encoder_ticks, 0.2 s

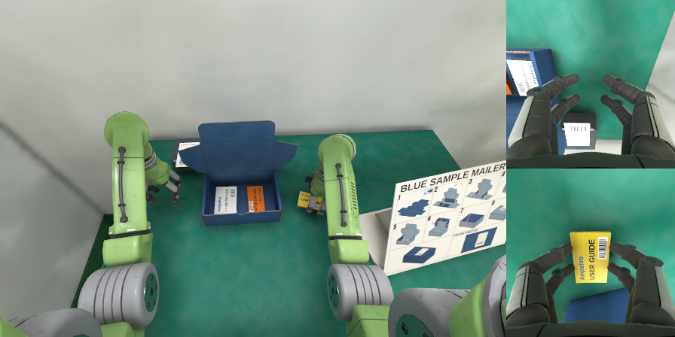R joints 5 -20 69 59 52 -137 -115, 478 -232 38, 1 0 -100, -95 30 -1, 54, tips 18 -34 147, 18 36 147, -18 35 146, -18 -35 146. L joints 6 -24 92 48 65 -154 -31, 472 237 133, 0 0 -100, 0 100 0, 34, tips 19 25 147, 18 -25 147, -18 -25 147, -18 25 147. Torso joints 687. Base. Camera 108 -4 725, 60 -3 -80, -5 -100 0
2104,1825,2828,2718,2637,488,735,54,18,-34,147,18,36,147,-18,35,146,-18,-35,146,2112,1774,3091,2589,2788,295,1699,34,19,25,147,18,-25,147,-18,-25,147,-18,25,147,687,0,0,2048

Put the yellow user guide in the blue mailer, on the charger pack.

2077,1799,2966,2654,2710,390,881,39,18,-31,146,18,31,145,-18,30,145,-18,-31,146,2113,1773,3091,2590,2788,295,1699,34,19,25,147,18,-25,147,-18,-25,147,-18,25,147,687,0,0,2048
